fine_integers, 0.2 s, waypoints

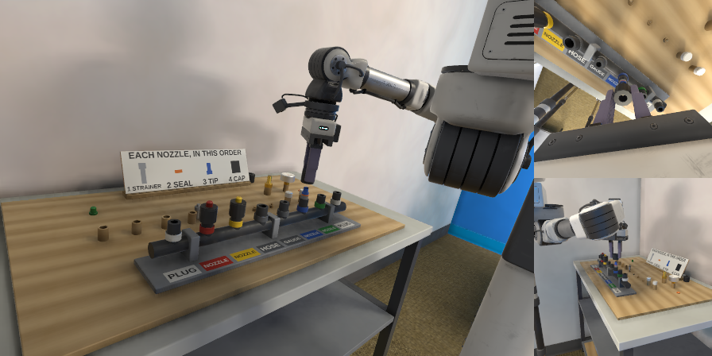R 526 10 148, 0 0 -100, 82 -57 0, 28. Base. Camera 76 496 312, 74 -61 -28, -60 -79 14
52581,979,14781,27846,14496,-13,2796,0,0,0

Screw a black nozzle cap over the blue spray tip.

52589,970,12806,27311,15478,-9,2004,-8,-7,0
